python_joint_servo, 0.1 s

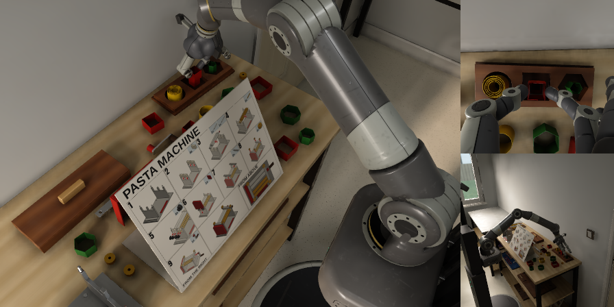R joints 9 50 -24 75 15 50 47, 747 -291 76, 28 -9 -96, -20 -98 3, 28, tips 0 -28 176, 30 115 164, 0 24 178, -30 116 164. Torso joints 753. Base. Camera 199 518 915, 27 -55 -79, -86 -50 5
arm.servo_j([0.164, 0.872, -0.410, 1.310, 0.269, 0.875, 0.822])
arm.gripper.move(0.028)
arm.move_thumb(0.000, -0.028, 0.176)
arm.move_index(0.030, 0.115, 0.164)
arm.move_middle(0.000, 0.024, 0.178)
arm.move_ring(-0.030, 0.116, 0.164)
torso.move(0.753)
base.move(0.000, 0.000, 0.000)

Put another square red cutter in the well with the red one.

arm.servo_j([0.172, 0.885, -0.400, 1.310, 0.281, 0.862, 0.818])
arm.gripper.move(0.013)
arm.move_thumb(0.000, -0.026, 0.175)
arm.move_index(0.030, 0.115, 0.165)
arm.move_middle(0.000, 0.021, 0.177)
base.move(0.000, 0.000, -0.001)
